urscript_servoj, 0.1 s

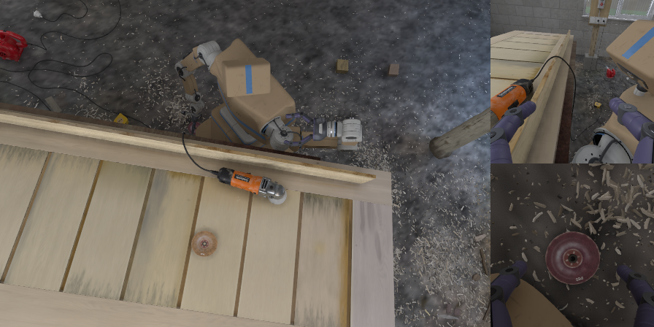R joints 31 36 -101 68 -3 -35 -128, 168 -333 73, 9 -8 -99, -67 -75 0, 112, tips 0 -65 147, 0 64 146. L joints 109 142 -17 114 2 85 -99, 131 317 999, 69 -66 -30, -66 -74 11, 92, tips 0 55 146, 0 -54 147. Torso joints 92. Camera 747 646 2216, -30 -24 -93, -79 60 10
servoj([0.5494, 0.6259, -1.7600, 1.1782, -0.0449, -0.6156, -2.2386]) # right
rq_move(28) # right
set_thumb([0.000, -0.065, 0.147]) # right
set_index([0.000, 0.064, 0.146]) # right
servoj([1.9031, 2.4774, -0.2970, 1.9941, 0.0359, 1.4807, -1.7260]) # left
rq_move(70) # left
set_thumb([0.000, 0.055, 0.146]) # left
set_index([0.000, -0.054, 0.147]) # left
set_torso([0.092])

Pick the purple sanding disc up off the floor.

servoj([0.5479, 0.6187, -1.7599, 1.1636, -0.0443, -0.6083, -2.2385]) # right
set_thumb([0.000, -0.065, 0.146]) # right
set_index([0.000, 0.064, 0.147]) # right
rq_move(69) # left
